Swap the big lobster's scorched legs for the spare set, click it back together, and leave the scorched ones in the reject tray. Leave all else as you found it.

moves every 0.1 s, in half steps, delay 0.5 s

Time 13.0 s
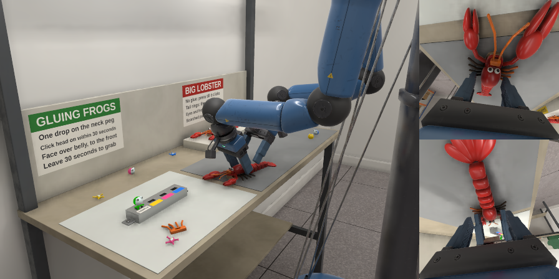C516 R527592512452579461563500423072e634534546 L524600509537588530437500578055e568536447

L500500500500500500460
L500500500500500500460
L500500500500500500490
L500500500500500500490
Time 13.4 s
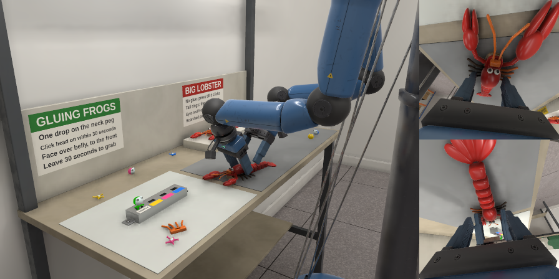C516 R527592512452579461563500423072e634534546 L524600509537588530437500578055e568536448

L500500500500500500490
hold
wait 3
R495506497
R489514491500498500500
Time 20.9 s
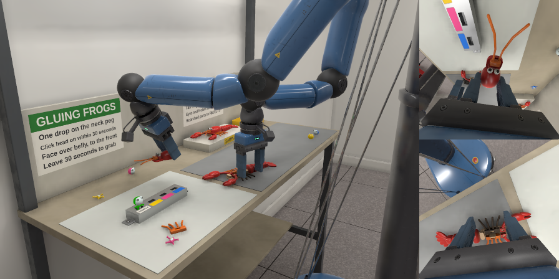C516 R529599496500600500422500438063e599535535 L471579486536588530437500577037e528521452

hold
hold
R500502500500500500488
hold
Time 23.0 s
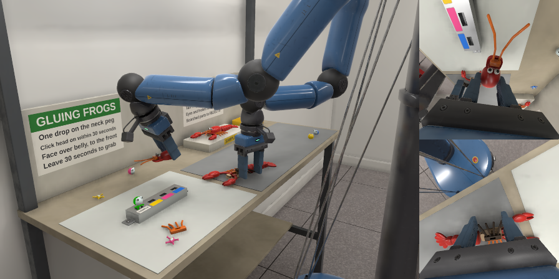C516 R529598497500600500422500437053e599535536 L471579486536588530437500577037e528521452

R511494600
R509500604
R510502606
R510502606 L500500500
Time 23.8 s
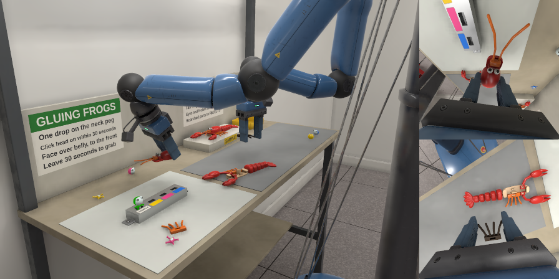C516 R532580529500600500421500438053e609536543 L471579486536588530437500577037e528521452

R510502606502502499500
R509502604
R507500605
R509500607
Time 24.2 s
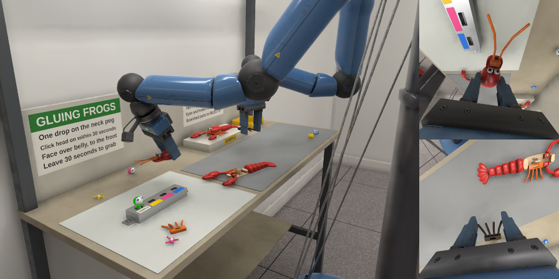C516 R535580551499600500421499439053e613536543 L471579486536588530437500577037e528521452

R510500606
R510500606
R510500606
R509500607503502500500
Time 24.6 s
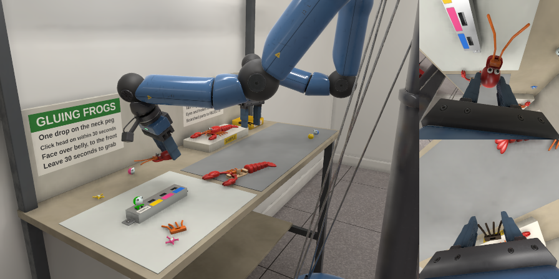C516 R537580574500600499420499439053e609536545 L471579486536588530437500577037e528521452

R507500605
R509500604
R510500606
R510500606
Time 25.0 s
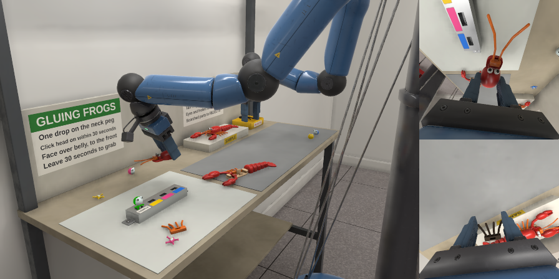C516 R539580597500600499420500439053e602536551 L471579486536588530437500577037e528521452

R509500604500502500500
R508502603
R509508598
R509524588
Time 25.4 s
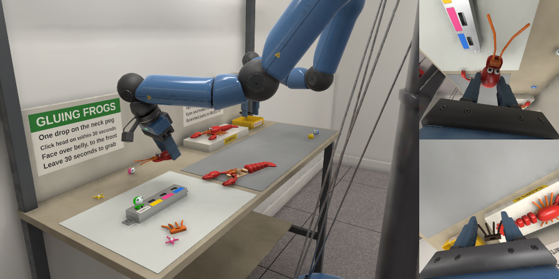C516 R541580621500600500420500440053e595533562 L471579486536588530437500577037e528521452

R508536576
R505536554
R501528531
R501514513
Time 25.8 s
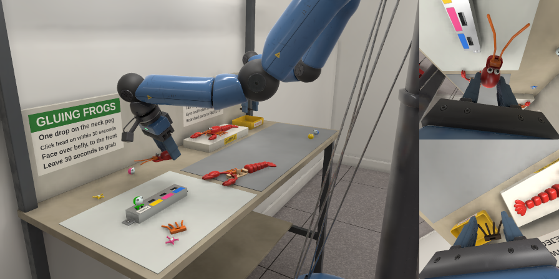C516 R543581644500600499419499441053e589526578 L471579486536588530437500577037e528521452

hold
hold
hold
R500500500
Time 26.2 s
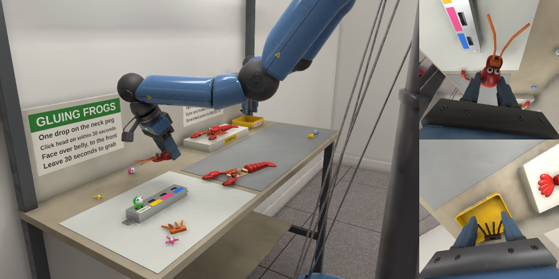C516 R545587660500600499419500441053e584517592 L471579486536588530437500577037e528521452

hold
R500500500
hold
R500504500
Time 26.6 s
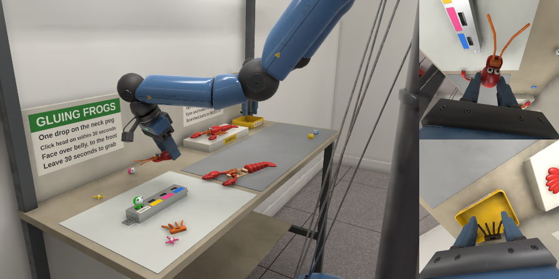C516 R545589662500600500419500441053e584516594 L471579486536588530437500577037e528521452

R501510504500502500500
R502520506
R502534506
R502542506
R501540504
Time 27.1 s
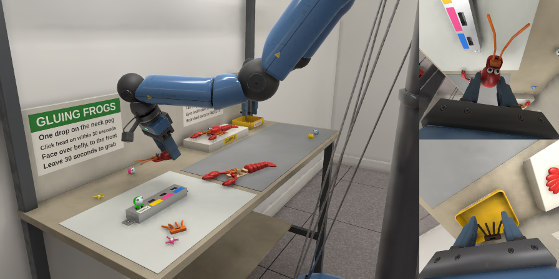C516 R545589662500600500419500441053e584516594 L471579486536588530437500577037e528521452

R500532500
R500524500
R500516500
R500508500
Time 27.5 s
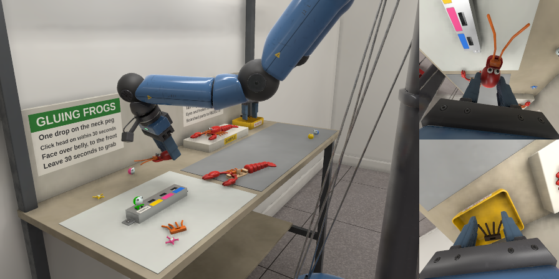C516 R545595663500600500419500442053e583514596 L471579486536588530437500577037e528521452

R500504500500500500510
hold
hold
hold
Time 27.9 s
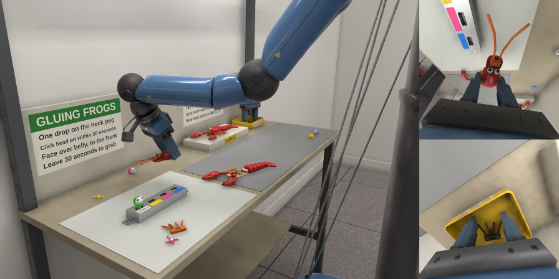C516 R545602664500600500419500442053e581509600 L471579486536588530437500577037e528521452

hold
hold
hold
hold
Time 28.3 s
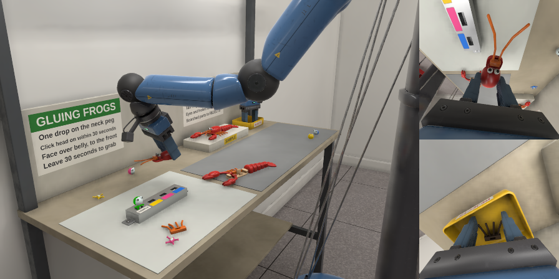C516 R545603664500600500419500442053e580507602 L471579486536588530437500577037e528521452

hold
R500490500
R500478500
R500462497
R499446493
R494436481500502500500
R489430467
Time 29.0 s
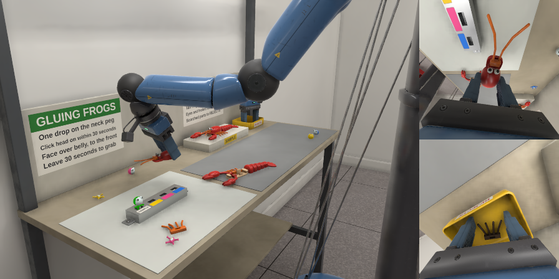C516 R545603664500600500419500442063e580507602 L471579486536588530437500577037e528521452

R486438448500502500500
R482450434
R477470419499504498500
R475486411
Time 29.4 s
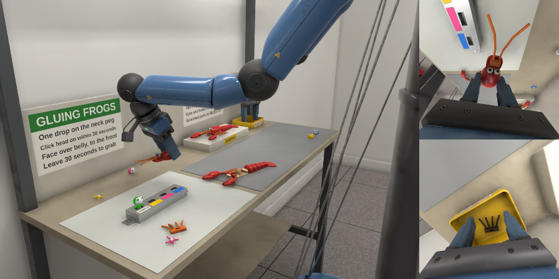C516 R545595663500600500419500442063e583513596 L471579486536588530437500577037e528521452

R472498405
R472500402500502500500
R472500402500504500500
R474500403
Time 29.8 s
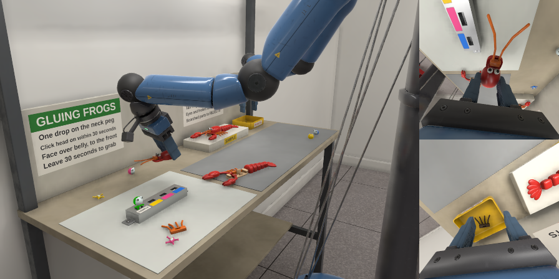C516 R542582653500600501418500443063e586522585 L471579486536588530437500577037e528521452

R474500403497502500500
R471500403498504501500
R471500403
R474500403
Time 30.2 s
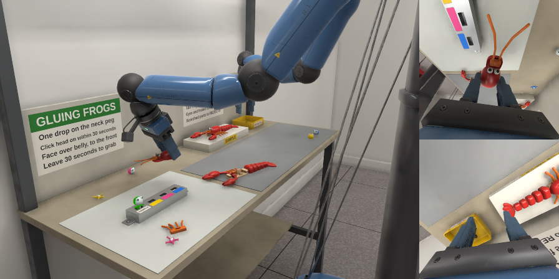C516 R536580632500600501417501444063e588529571 L471579486536588530437500577037e528521452

R474500403499502498500
R472500402499504498500
R471500403
R474500403498502501500
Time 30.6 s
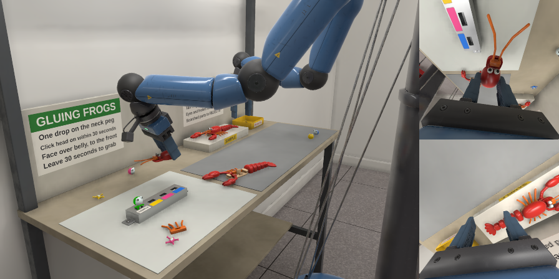C516 R530580610500600501415500447063e591532560 L471579486536588530437500577037e528521452

R474500403498502501500
R471500403498502501500
R471500403498504501500
R471500403
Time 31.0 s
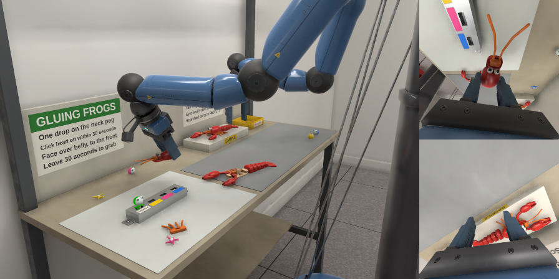C516 R524580589501600501414501448063e594534553 L471579486536588530437500577037e528521452

R471500403
R471498403500502500500
R474498403499504498500
R472498402
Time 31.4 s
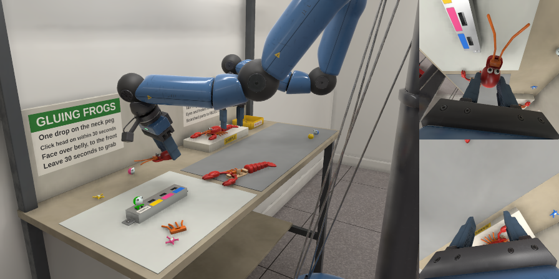C516 R518580567500600501414501450063e594534548 L471579486536588530437500577037e528521452

R472500402498502501500
R471500403498502501500
R472500405498502501500
R472498405498502501500
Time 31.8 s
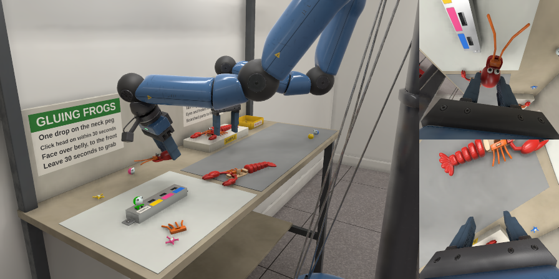C516 R511580545500600501413501452063e590534544 L471579486536588530437500577037e528521452

R473498406498504501500
R474498413
R483500435
R488500460
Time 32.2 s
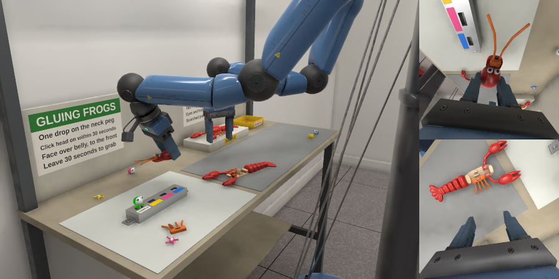C516 R505580523500600501412501453063e583531538 L471579486536588530437500577037e528521452

R495500483
R499498496
hold
hold
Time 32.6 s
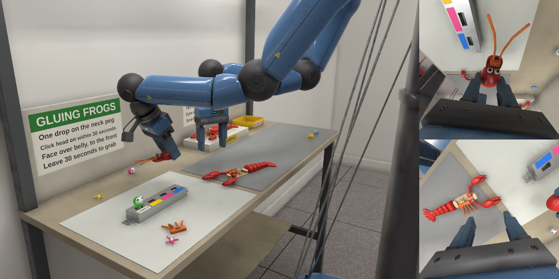C516 R499580503500600501410500455063e574527530 L471579486536588530437500577037e528521452

hold
hold
B500502500
B500508500
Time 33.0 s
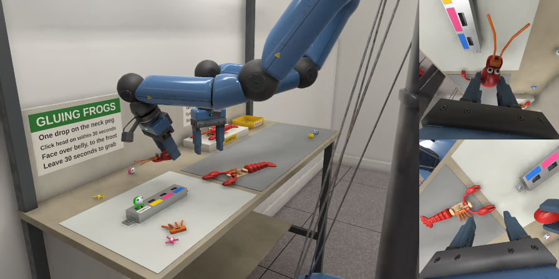C516 R497580497500600500411500455063e572525527 L471579486536588530437500577037e528521452

B500517500
B499527500
B498535500
B498542501
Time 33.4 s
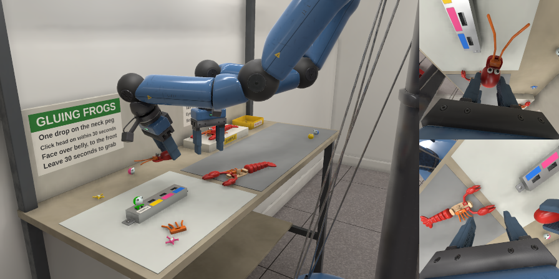C516 R497580497500600500411500455063e572525527 L471579486536588530437500577037e528521452

B498547501
B498550500
B498552500
B499553500
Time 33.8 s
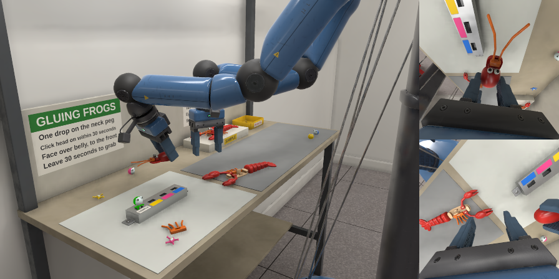C516 R496580492500600499411499455063e570525521 L469579481536588529437500577037e526521446

B499552500
B498549501
B498545501
B498539500
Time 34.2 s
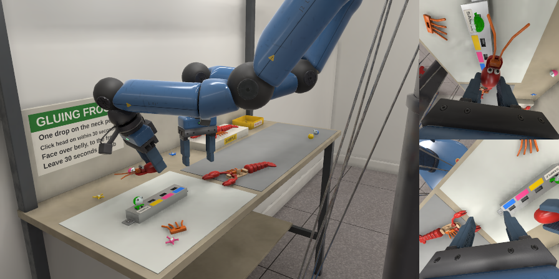C516 R490580471500600500411500455063e564525501 L463579460536588530436500577037e520521426

R503498503 B499533500
B499525500
B499516500
B500507500
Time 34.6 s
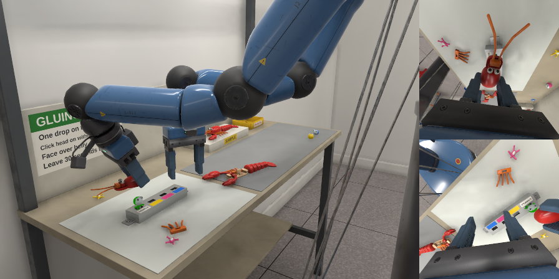C516 R482580449500600500411500455063e557525479 L456579438536588530436500577037e513521404

hold
hold
hold
hold
